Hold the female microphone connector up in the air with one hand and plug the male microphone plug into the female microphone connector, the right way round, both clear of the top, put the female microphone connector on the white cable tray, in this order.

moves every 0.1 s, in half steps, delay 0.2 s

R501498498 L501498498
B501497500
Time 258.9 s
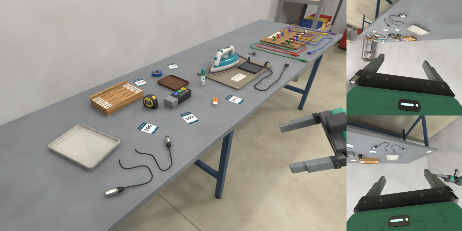C536 R561591344415549517484505401110e636641292 L432586289507538592400500508110e386576157

B504490499
B509480499
B513470498
B517460498
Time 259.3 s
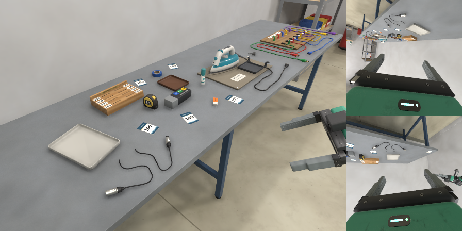C536 R562591347415549517483506402110e638641295 L433585292508538592400500508110e388576161

B520452497
B523446497
B524441496
B526437496
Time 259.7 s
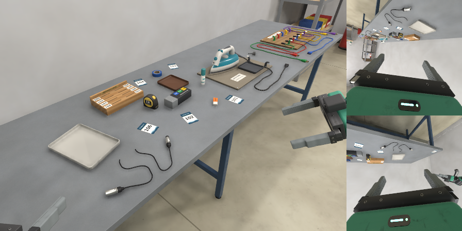C536 R571591367415549518483505402110e646641314 L441586313508539592400500509110e395576181

B527436496
B527436496
B526438496
B524441496
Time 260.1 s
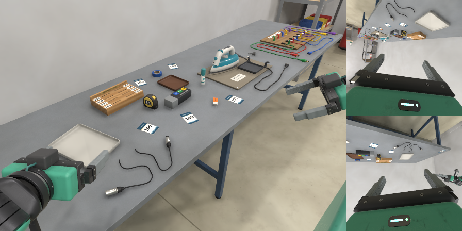C536 R583592394415549519481505402110e657641340 L453586342509539592401500510110e405576210

B522447497
B519454497
B516462498
B512471498
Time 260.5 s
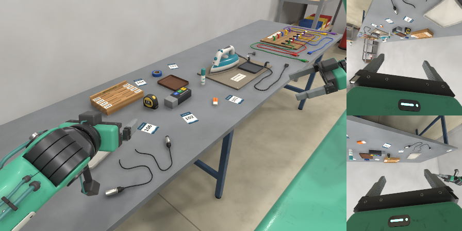C536 R594592417415549519481505402110e667641361 L464586366510539592401500511110e413576234

B508482499
B504491499
hold
hold
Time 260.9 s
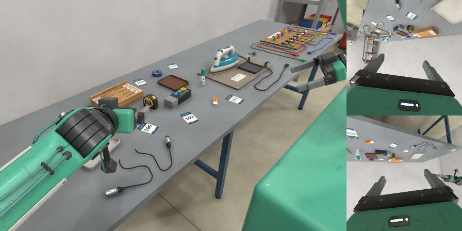C536 R598592426415549520480505402110e671641370 L467586375510539592401500511110e417576243

hold
hold
R472514512490488501500 L512510513496494487500
R442526522480476501460 L521520525492488471460
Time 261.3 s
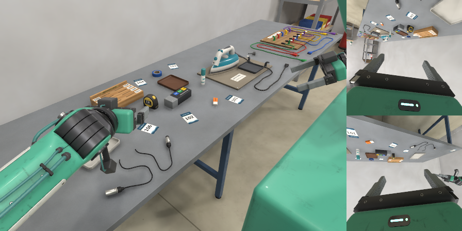C536 R598591425415549520480505402110e671641370 L467586374511539592401500512110e417576244

R425532529476472503460 L524528535490484463460
R424536527474472503460 L524528535490484463460
R423538523472474504468 L525526530490484465472
R420542520470478504500 L524524529493482467500
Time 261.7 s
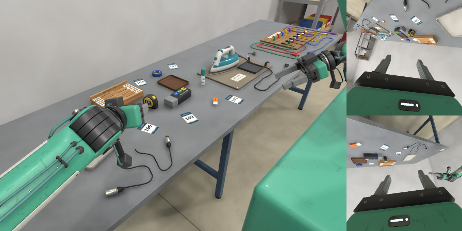C536 R584598431413549495499488401064e671636380 L472591381511542590403523501056e417581254

R417548521469482507500 L525526530492480465500
R417550523467488507500 L523526531490482465500
R420548526465496508500 L521524532491482467500
R424546531465502510500 L521524530491480467500
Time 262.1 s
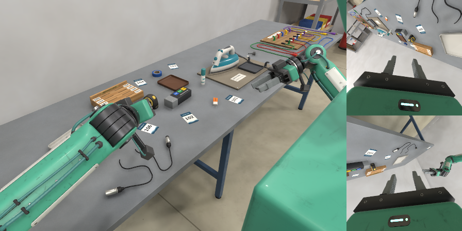C536 R567608436413542473513466407046e667633391 L476596388510546588412546486046e418589265

R430538538465510510500 L521522530491478467500
R439530544468518511500 L520522528491478467500
R449520549472526510500 L520522528493478469500
R459512553475530509500 L518520526493478469500
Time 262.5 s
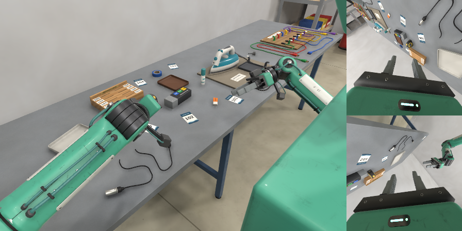C536 R552616444409528468512445417046e658637396 L481602395509550586429564470046e422596276

R468504558477532508500 L518518526492476469500
R476500563479532508500 L516518527492476469500
R481494565481534507500 L518520526493476469500
R485492564481536507500 L515518525493476469500
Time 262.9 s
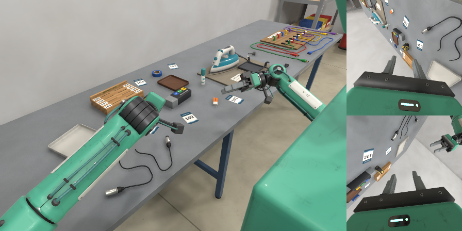C536 R545619457403519484499432427046e653640397 L484606401506553584451575456046e426603285

R493488564483536507500e484510500 L515516523494474471500
R497488565483534507500 L515514523494474471500
R501486564483536505500 L513516523494474471500
R504488561483536505500 L511516524492474471500
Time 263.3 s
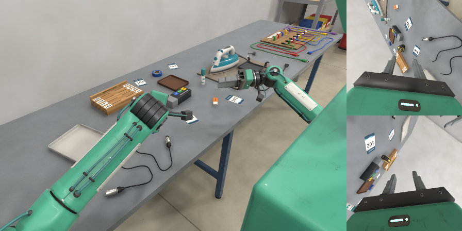C536 R543617471401513506486423438046e650642397 L487610407503556583478581446046e432610293

R508486558485536504500 L510516520493472473500
R510486558482534503500 L510512520494472472500
R513486555482534501500 L510512520494472472500
R516486552482534501500e509478518 L510512520494472472500
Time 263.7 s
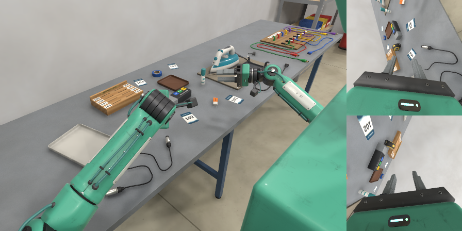C536 R544615484405513529474415454046e651639399 L489613412499560580506580440046e439616300

R517488545480532501500 L507512519495470474500
R517490541478532502500 L507512517493470475500
R518492535477532500500 L506510515493472475500
R518494528475530501500 L506510515494470472500
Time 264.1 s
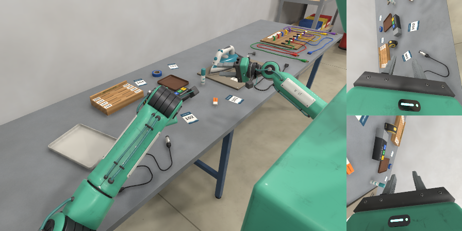C536 R548613494414518548467409474046e653635403 L491616417495565576534573440046e446620306

R518496522473528499500 L504510513494470472500
R517496516472526497500 L504510513493470475500
R514498506470524498500 L503508512494470477500
R514498498468522498500 L503510512494470477500
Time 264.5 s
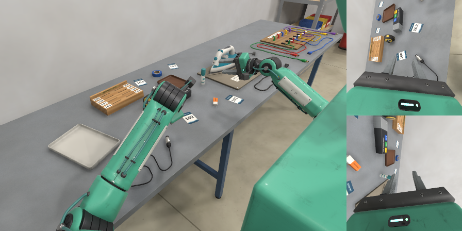C536 R552613500425529560463407499046e650635405 L492619420492570571559561447046e453624312

R511500489468520496500 L501508510493468475500
R509498479467518494500 L502508508493468475500
R506498469465514493500 L502506508494470477500
R501496460463510494500 L502508508492470477500
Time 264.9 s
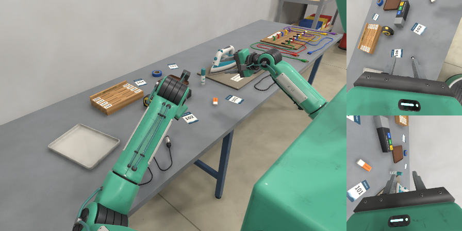C536 R554613498435545562463411526046e647635407 L492621423490575566580546460046e460626316

R498494449463508494500 L504508505492468477500
R498492438462504492500 L501508504492468477500
R495488429462500492500 L501506502490468478500
R493486421462496492500 L500506500490470478500
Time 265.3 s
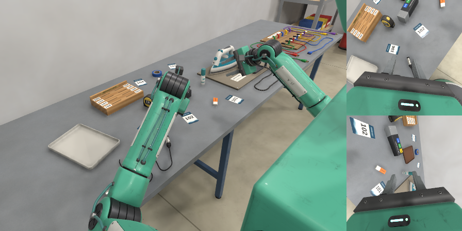C536 R554613489441563551461423551046e646631412 L493623425489580558593529478046e467628321

R492482411462492492500 L499506496490468478500
R495476406464488489500 L496508493490468478500
R495472398466484489500 L495512491490468478500
R496468393466482489500e516448527 L495524489488470480500e512504505
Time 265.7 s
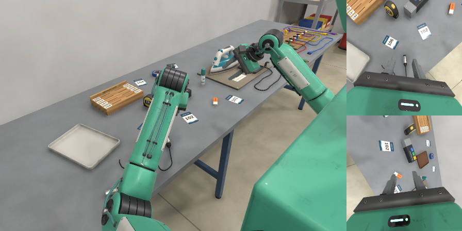C536 R553610472444578530455441567046e644626417 L492625425490586549599512498046e473628324

R497464391468478490500e537422529 L497550488491478484500e497510490
R501462390470476490500e539416529 L497578488495486489500e497526476
R500462386470476490500e534416524 L497594490496492495500
R499464392470478490500e520428521 L500588492
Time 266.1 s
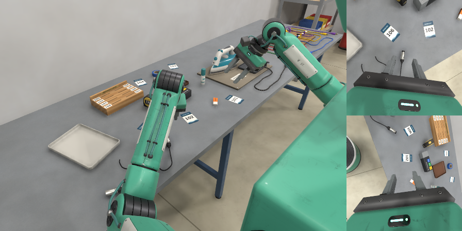C536 R552603450449586504441461571046e650612422 L491635424493590542599501514046e474631322

R500476432480484495500e506462513 L500554494
hold
R498496494
L501496498
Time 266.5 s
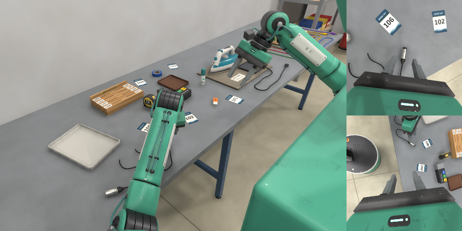C536 R552599436454588487432474568046e652603425 L491648423493591541599500516046e475637318

hold
R501498496500500500500
hold
L501496496
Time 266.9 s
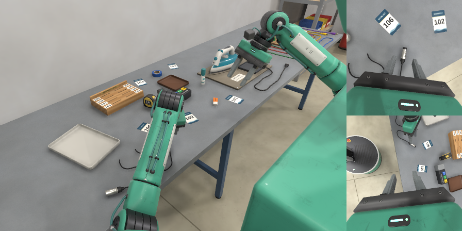C536 R552599436453588487432474568046e652603425 L491648423493591541599500516046e475637318

hold
L499496496
L499498496
hold
L500510500
